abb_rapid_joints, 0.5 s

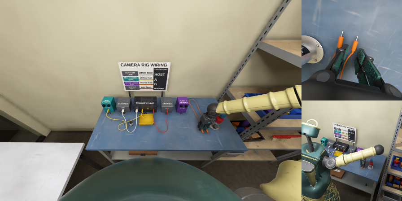R joints 125 56 14 119 -93 -43 -131, 557 -427 26, -2 -1 -100, -4 100 0, 28. Torso joints 731. Base. Camera 132 -1 781, 70 0 -72, 0 -100 0
MoveAbsJ [124.8,56.4,14.3,118.6,-93.3,-42.5,-131.4], vmax, fine, tool0;
g_MoveTo 27.8;
Set_torso [730.8];
Set_base [0.0,0.0,0.0];

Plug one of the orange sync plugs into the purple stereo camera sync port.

MoveAbsJ [123.5,56.1,14.5,118.1,-94.2,-41.6,-130.7], vmax, fine, tool0;
Set_base [-0.1,0.0,0.0];
